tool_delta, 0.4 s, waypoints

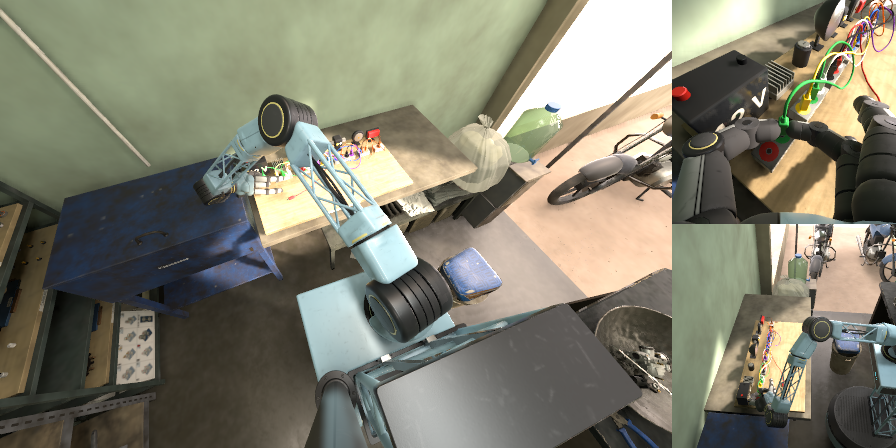R -337 793 734, 49 49 72, 84 -5 -54, 5, tips 0 -16 157, 30 94 176, 0 12 160, -30 94 177. Camera 855, 0 86 51, 100 0 0

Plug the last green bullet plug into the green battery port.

R496500503500500500495t500509495i500499500m500483489r500499500
